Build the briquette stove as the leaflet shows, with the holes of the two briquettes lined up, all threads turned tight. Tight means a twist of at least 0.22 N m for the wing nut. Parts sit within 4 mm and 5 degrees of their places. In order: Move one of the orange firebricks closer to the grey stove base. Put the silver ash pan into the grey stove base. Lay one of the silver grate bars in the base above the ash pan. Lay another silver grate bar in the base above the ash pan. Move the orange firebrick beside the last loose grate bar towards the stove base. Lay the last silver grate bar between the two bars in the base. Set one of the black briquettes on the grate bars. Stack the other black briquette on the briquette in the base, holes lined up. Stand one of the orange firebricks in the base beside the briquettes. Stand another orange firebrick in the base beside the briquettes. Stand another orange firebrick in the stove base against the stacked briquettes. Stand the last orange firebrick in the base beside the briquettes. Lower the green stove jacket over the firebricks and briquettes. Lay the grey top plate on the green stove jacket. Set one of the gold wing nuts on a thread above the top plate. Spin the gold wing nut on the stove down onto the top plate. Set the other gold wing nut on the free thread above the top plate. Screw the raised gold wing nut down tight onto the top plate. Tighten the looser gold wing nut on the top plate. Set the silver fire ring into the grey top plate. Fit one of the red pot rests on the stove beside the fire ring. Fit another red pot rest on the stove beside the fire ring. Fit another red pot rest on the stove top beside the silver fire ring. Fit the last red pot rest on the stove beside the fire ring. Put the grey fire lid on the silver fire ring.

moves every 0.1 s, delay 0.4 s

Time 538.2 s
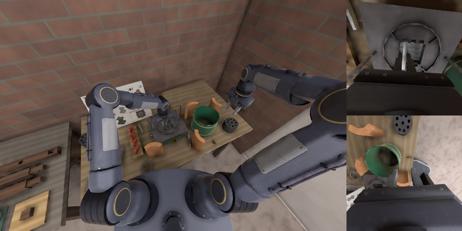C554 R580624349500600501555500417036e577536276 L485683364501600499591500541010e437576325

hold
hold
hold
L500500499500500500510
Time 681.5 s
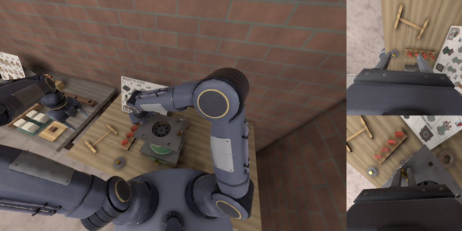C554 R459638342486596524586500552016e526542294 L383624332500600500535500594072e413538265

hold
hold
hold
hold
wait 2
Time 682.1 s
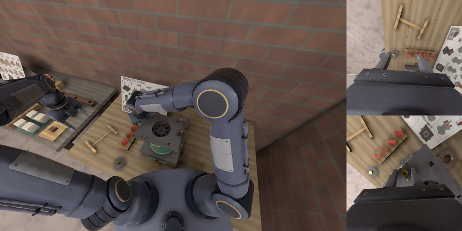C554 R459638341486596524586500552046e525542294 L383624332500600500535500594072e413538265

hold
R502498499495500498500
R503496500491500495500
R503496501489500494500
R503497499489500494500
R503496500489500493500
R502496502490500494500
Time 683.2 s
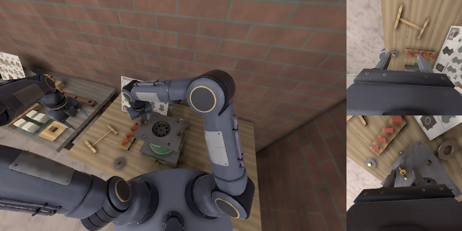C554 R460636342498600503585501552046e523547301 L383624332500600500535500594072e413538265

R523500502
R524500490
R517499479
R507499474
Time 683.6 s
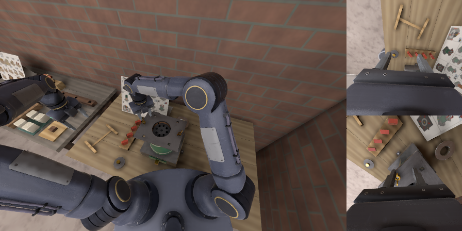C554 R462636349500600499585501552046e522551306 L383624332500600500535500594072e413538265

R494500476
R484500485
R479500497
R477500508
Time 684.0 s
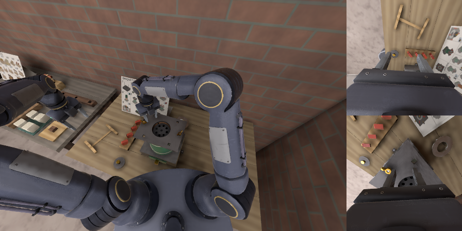C554 R470636344500600500586500552045e528547304 L383624332500600500535500594072e413538265

R483500518
R493500525
R507500522
R517500514
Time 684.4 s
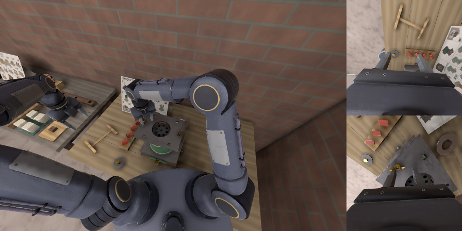C554 R464636341500600500586500552045e525546302 L383624332500600500535500594072e413538265

R523499502
R523499490
R517500479
R507500474
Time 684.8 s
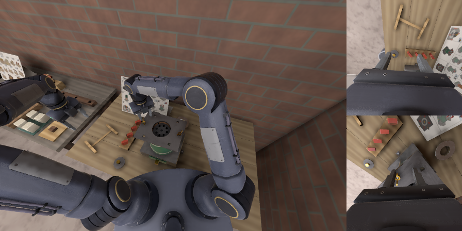C554 R462636349500600499585501552046e522551306 L383624332500600500535500594072e413538265

R495499477
R484499484
R478500497
R477500507
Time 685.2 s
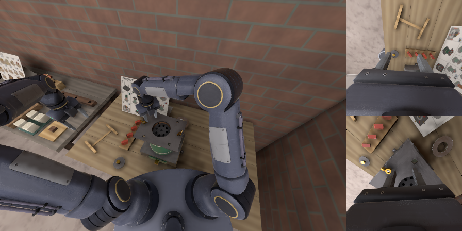C554 R470636343500600500586500552045e529546302 L383624332500600500535500594072e413538265

R484500518
R493500525
R506500522
R517500514
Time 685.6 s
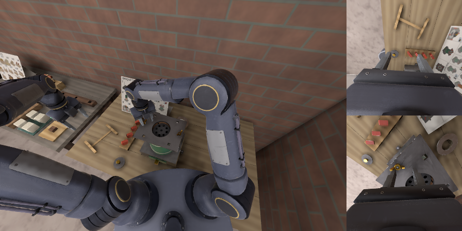C554 R462636341500600500585500552045e523548303 L383624332500600500535500594072e413538265

R523499502
R524499490
R516500479
R507500474
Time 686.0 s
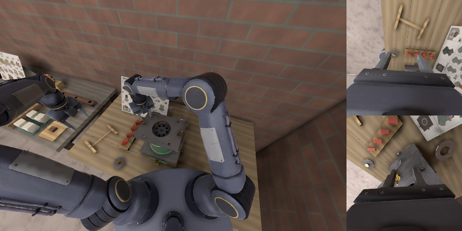C554 R463636350500600499585501552046e523551306 L383624332500600500535500594072e413538265

R495500477
R485499485
R478500497
R476500507
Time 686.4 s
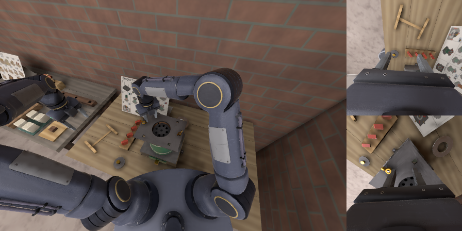C554 R470637343500600500586500552045e529546302 L383624332500600500535500594072e413538265

R483500518
R493499525
R507500522
R517500513
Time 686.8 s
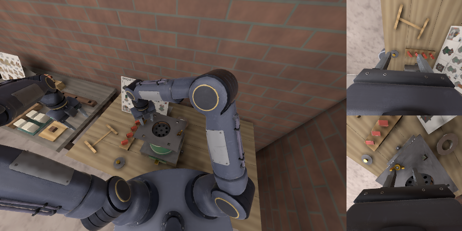C554 R462637341500600499585500552045e523548303 L383624332500600500535500594072e413538265

R523500502
R524500492
R516500491
R506499495
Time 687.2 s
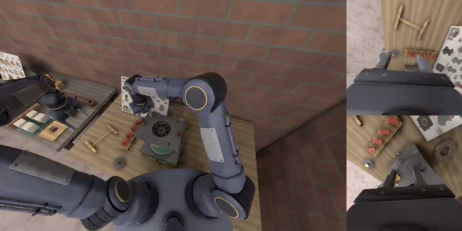C554 R462637349500600499585501552046e522551306 L383624332500600500535500594072e413538265

hold
hold
R502499487
R503500478
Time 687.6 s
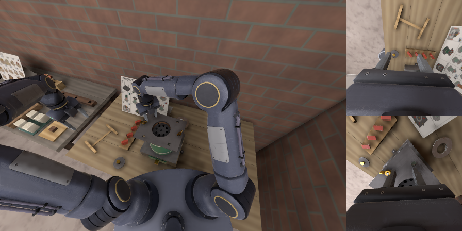C554 R469637348499600500586500552046e527548305 L383624332500600500535500594072e413538265

R503500481
hold
hold
R500499499
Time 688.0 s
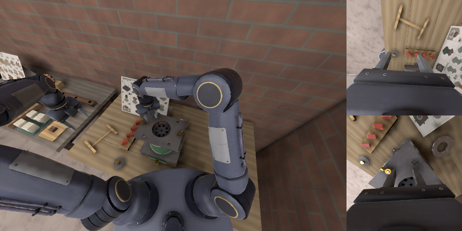C554 R470637344500600500586500552045e528547303 L383624332500600500535500594072e413538265

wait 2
R501491501500497500500
R502484502500492500500
R500487501500481501500
R498493500500471501500
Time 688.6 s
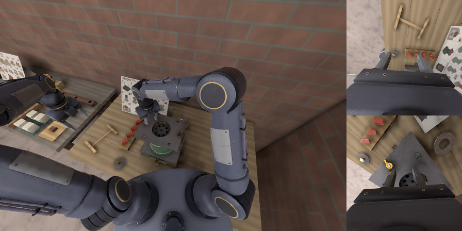C554 R470637342500600500585500552045e529545302 L383624332500600500535500594072e413538265

R496498499500464500500
R494499498500460500500
R494498499500458500500
R494498499500457500500
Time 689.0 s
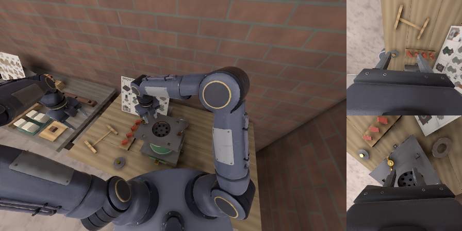C554 R470632342499600500573501569046e531545303 L383624332500600500535500594072e413538265

R494498498501458500500
R494498498501458500500
R494498498500458500500
R494498498500458500500
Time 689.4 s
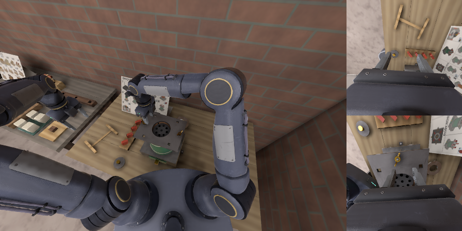C554 R467631342500600499520501598046e532548307 L383624332500600500535500594072e413538265

R495498499500458500500
R494498499500458501500
R494499498500458500500
R494500498500457500492
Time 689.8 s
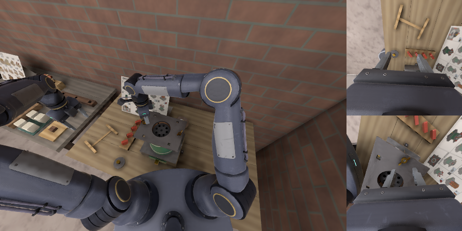C554 R464631342500600500457500590046e533551311 L383624332500600500535500594072e413538265

R495501498500462500500
R496503498500467500500
R497507499500476501500
R498510499500483501500
